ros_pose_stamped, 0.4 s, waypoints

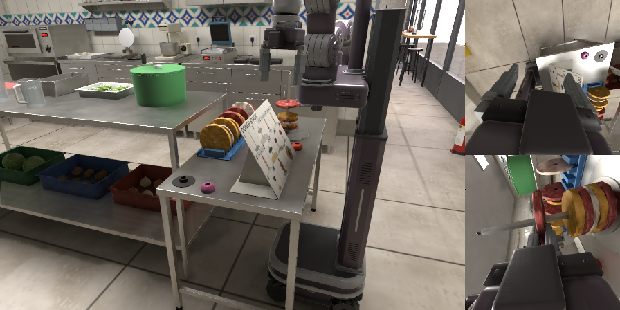R 200 -367 880, 93 36 -5, -5 -1 -100, 15. L 125 476 1169, 2 10 -99, 93 -36 -1, 94. Base. Camera -49 1300 1328, 33 -85 -41, -94 -35 -3
right_pose: {position: {x: 0.1997, y: -0.3672, z: 0.8797}, orientation: {x: -0.597, y: 0.414, z: -0.387, w: 0.568}}
right_gripper: {position: 0.0146}
left_pose: {position: {x: 0.1247, y: 0.4763, z: 1.1693}, orientation: {x: -0.825, y: -0.562, z: -0.038, w: 0.034}}
left_gripper: {position: 0.0940}
base: {forward: 0.0000, left: 0.0000, turn_left: 0.000}

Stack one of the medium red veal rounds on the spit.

right_pose: {position: {x: 0.1998, y: -0.3668, z: 0.8410}, orientation: {x: -0.600, y: 0.415, z: -0.386, w: 0.565}}
right_gripper: {position: 0.0296}
left_pose: {position: {x: 0.1246, y: 0.4765, z: 1.1691}, orientation: {x: -0.825, y: -0.562, z: -0.038, w: 0.035}}
base: {forward: 0.0002, left: 0.0000, turn_left: 0.000}
